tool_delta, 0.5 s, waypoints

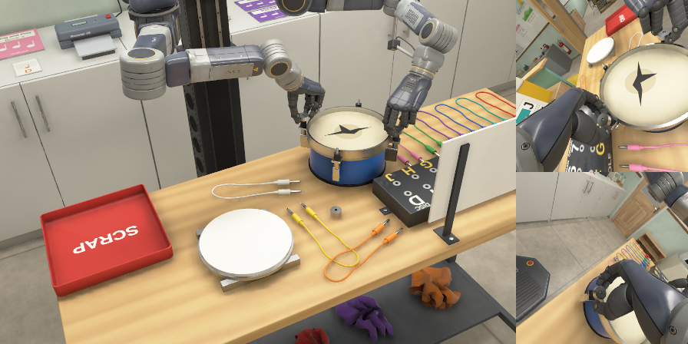R 75 734 1212, 0 100 -1, 71 1 71, 28, tips 14 26 124, 24 68 125, 6 70 126, -10 43 56, -22 41 51. L 306 734 1128, 0 100 0, 70 0 71, 20, tips 15 -31 124, 24 -66 125, 6 -65 124, -10 -40 62, -21 -39 56. Base. Camera 866, -4 60 80, 100 6 0

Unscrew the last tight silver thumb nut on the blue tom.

R501500500500501571501t500500500i500500500m500500499r500497508l501497509 L501500499500500428485t503486496i499510498m499509497r499499495l500499496 B500500500
